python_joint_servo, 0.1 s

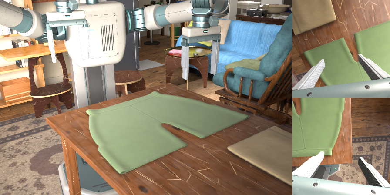R joints 122 43 -94 123 -61 93 -103, 448 -187 286, -1 -1 -100, 5 -100 1, 111. L joints 103 33 -90 80 -80 99 -130, 690 225 229, 0 -1 -100, 5 -100 1, 108. Torso joints 604. Base. Camera 1606 -338 567, -87 33 -37, 37 93 -3
right.servo_j([2.122, 0.752, -1.646, 2.151, -1.066, 1.622, -1.798])
right.gripper.move(0.111)
left.servo_j([1.801, 0.584, -1.567, 1.393, -1.399, 1.725, -2.269])
left.gripper.move(0.108)
torso.move(0.604)
base.move(0.000, 0.000, 0.000)

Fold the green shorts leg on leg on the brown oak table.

right.servo_j([2.114, 0.605, -1.647, 2.168, -1.049, 1.548, -1.711])
right.gripper.move(0.108)
left.servo_j([1.789, 0.656, -1.572, 1.423, -1.408, 1.711, -2.259])
left.gripper.move(0.104)
torso.move(0.603)
